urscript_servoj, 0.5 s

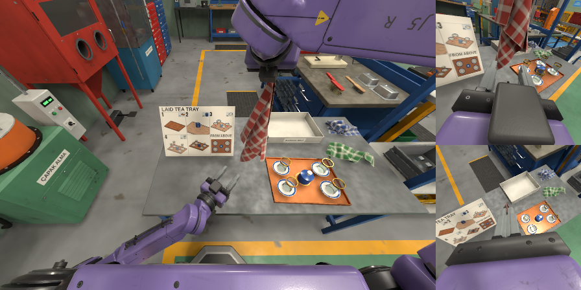R joints 157 25 61 102 64 107 46, 511 -142 1374, 67 -38 -64, -39 -91 13, 2. L joints 2 31 124 134 -46 41 -140, 403 -48 1039, 79 -61 -8, -61 -79 0, 48. Torso joints 830. Base. Head 0 50. Camera 127 0 1542, 64 0 -77, 0 -100 0
servoj([2.7464, 0.4338, 1.0592, 1.7811, 1.1185, 1.8676, 0.8113]) # right
rq_move(250) # right
servoj([0.0360, 0.5409, 2.1583, 2.3307, -0.7955, 0.7172, -2.4373]) # left
rq_move(124) # left
set_torso([0.830])
set_base([0.000, 0.000, 0.0000])
set_head([0.0025, 0.8721])

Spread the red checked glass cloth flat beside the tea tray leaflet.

servoj([2.7466, 0.4324, 1.0589, 1.7804, 1.1182, 1.8685, 0.8121]) # right
set_base([0.000, 0.000, -0.0001])
